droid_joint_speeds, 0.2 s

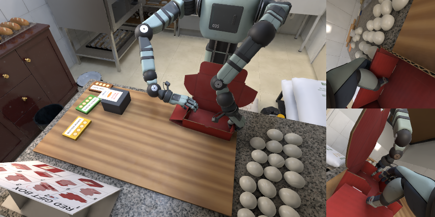R joints 75 33 65 71 -4 -50 -102, 486 -34 835, -20 57 -80, 13 82 56, 57, tips 12 4 104, 17 74 105, 3 73 105, -11 74 102. L joints 100 -7 24 71 60 -29 63, 492 184 784, -21 -12 -97, -9 -99 14, 3, tips 13 -32 103, 17 -48 105, 5 -47 104, -10 -45 102. Torso joints 735. Base. Camera 1096 100 1514, -60 -28 -75, -40 92 -2

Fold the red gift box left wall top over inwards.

[0.00, 0.00, 0.00, 0.00, 0.00, 0.00, 0.00, 0.30, 0.000, 0.000, 0.000, 0.000, 0.000, 0.000, 0.000, 0.000, 0.000, 0.000, 0.000, 0.000, 0.00, 0.00, 0.00, 0.00, 0.00, 0.00, 0.00, 1.00, 0.000, 0.000, 0.000, 0.000, 0.000, 0.000, 0.000, 0.000, 0.000, 0.000, 0.000, 0.000, 0.000, 0.000, 0.000, 0.00]
